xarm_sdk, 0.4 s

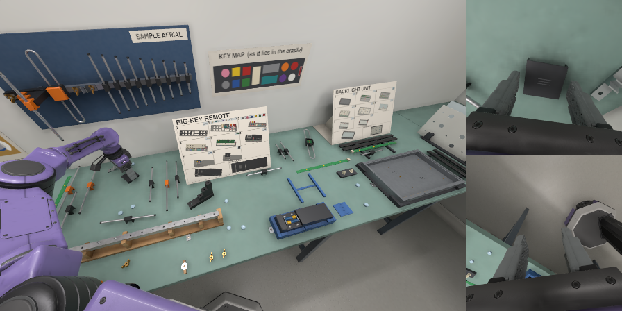R 331 -539 1093, 0 0 -100, -98 18 0, 50. L 499 626 881, 0 0 -100, 36 93 0, 70. Base. Head 14 46. Camera 128 20 1521, 68 17 -72, 25 -97 0
right.set_servo_cartesian([330.9, -539.4, 1093.2, 180.0, 0.2, -100.6])
right.set_gripper_position(455)
left.set_servo_cartesian([499.2, 625.7, 881.0, -180.0, -0.2, 158.7])
left.set_gripper_position(632)
base.move(0.0, 0.0, 0.0)
head.move(14.2, 45.7)

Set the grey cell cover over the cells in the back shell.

right.set_servo_cartesian([331.1, -539.7, 1092.9, 180.0, 0.2, -100.6])
left.set_servo_cartesian([498.7, 626.0, 866.4, -180.0, -0.2, 158.7])
